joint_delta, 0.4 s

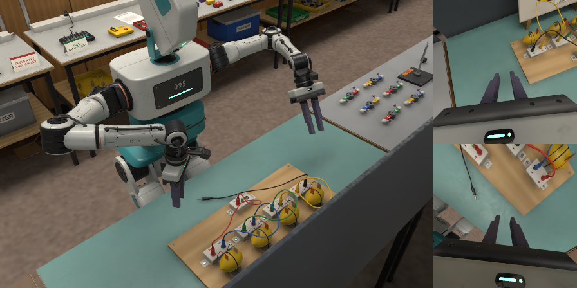R joints 115 47 -110 114 106 -85 25, 400 -206 133, -4 -4 -100, 62 -79 1, 30. L joints 122 94 -116 124 81 -63 20, 462 384 151, 56 -13 -82, -22 -98 0, 30. Torso joints 274. Base. Camera 1144 -640 1035, -61 49 -63, 64 77 -2

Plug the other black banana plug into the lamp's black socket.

R418165495303585403465500 L508544513480516474442500 T501 B500500500
